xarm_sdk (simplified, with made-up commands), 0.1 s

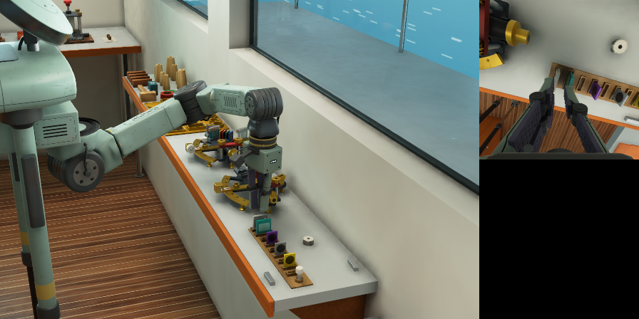R 600 -290 82, 0 1 -100, 18 -98 -1, 14. Base. Camera -28 -1547 776, 38 84 -38, 91 -41 1
arm.set_servo_cartesian([599.8, -289.5, 82.1, -179.5, 0.0, 10.6])
arm.set_gripper_position(99)
base.move(0.0, 0.0, 0.0)

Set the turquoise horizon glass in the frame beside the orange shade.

arm.set_servo_cartesian([600.5, -304.6, 74.1, -180.0, 0.0, -2.9])
